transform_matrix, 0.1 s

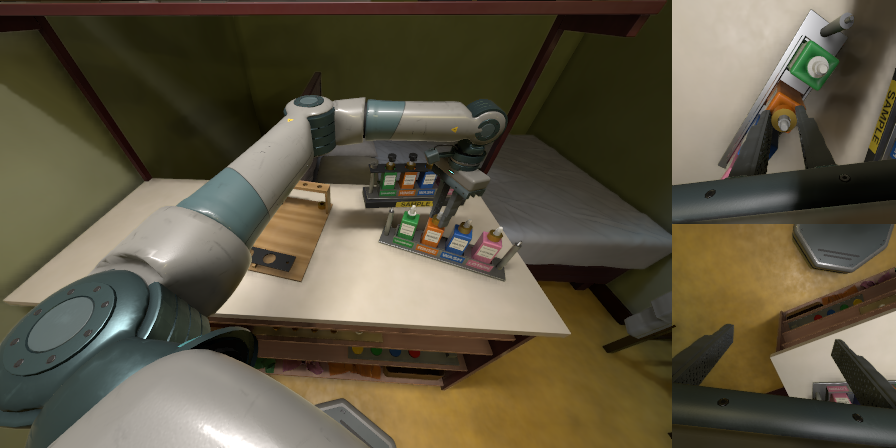R 438 -284 258, 0 0 -100, 0 100 0, 128. L 665 64 129, 0 0 -100, 63 78 0, 31. Base. Head 34 44. Camera 124 45 555, 59 40 -70, 56 -83 0
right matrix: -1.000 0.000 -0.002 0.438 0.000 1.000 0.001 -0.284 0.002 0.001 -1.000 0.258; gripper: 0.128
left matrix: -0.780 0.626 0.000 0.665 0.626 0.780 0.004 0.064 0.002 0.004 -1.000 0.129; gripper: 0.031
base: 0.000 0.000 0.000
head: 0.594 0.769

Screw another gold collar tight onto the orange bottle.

right matrix: -1.000 0.000 -0.002 0.439 0.000 1.000 0.002 -0.284 0.002 0.002 -1.000 0.258
left matrix: -0.930 0.367 0.001 0.665 0.367 0.930 0.002 0.064 0.000 0.002 -1.000 0.128; gripper: 0.046
